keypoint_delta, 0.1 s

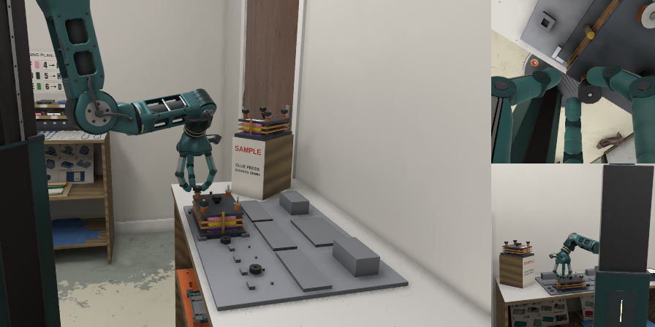R -134 324 1049, 1 100 1, 35 1 -94, 31, tips 0 -24 153, 22 13 153, -20 11 152. Base. Camera 425, 1 24 97, 100 -3 0

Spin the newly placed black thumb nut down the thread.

R500501482499500494496500503i499499500m498500500 B500500500
